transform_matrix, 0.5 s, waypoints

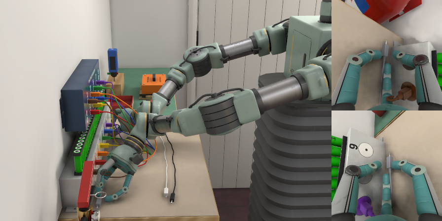R 710 -202 20, 58 -65 -49, -32 37 -87, 26, tips 0 -21 147, 18 10 146, -19 10 147. L 706 256 20, 52 63 -57, 36 44 82, 26, tips 0 21 147, 18 -10 146, -19 -10 147. Base. Camera 549 1194 635, -2 -93 -37, -100 2 0
right matrix: -0.752 -0.320 0.577 0.710 -0.659 0.373 -0.653 -0.202 -0.006 -0.871 -0.492 0.020; gripper: 0.026; thumb: 0.000 -0.021 0.147; index: 0.018 0.010 0.146; middle: -0.019 0.010 0.147
left matrix: -0.771 0.364 0.522 0.706 0.637 0.443 0.631 0.256 -0.002 0.819 -0.574 0.020; gripper: 0.026; thumb: 0.000 0.021 0.147; index: 0.018 -0.010 0.146; middle: -0.019 -0.010 0.147
base: 0.000 0.000 0.000

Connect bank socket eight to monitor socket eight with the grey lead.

right matrix: -0.843 -0.360 0.399 0.675 -0.537 0.575 -0.617 -0.211 -0.007 -0.734 -0.679 0.019; gripper: 0.027; index: 0.020 0.013 0.147; middle: -0.018 0.012 0.147
left matrix: -0.858 0.356 0.370 0.669 0.514 0.603 0.610 0.262 -0.006 0.714 -0.700 0.018; gripper: 0.027; thumb: 0.000 0.022 0.147; index: 0.019 -0.012 0.147; middle: -0.018 -0.012 0.147
